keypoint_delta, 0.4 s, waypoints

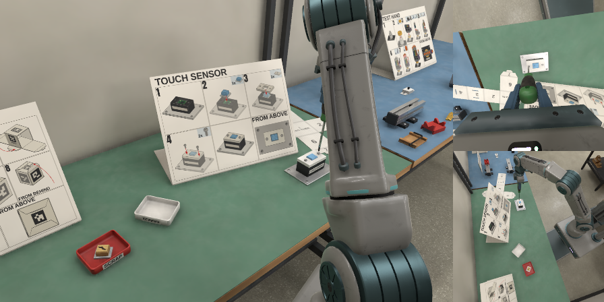R 285 404 903, -2 100 3, -79 0 -61, 31. Base. Camera 636, 1 54 84, 100 -2 0

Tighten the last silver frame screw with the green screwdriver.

R501498503454500509534500479 B500500500
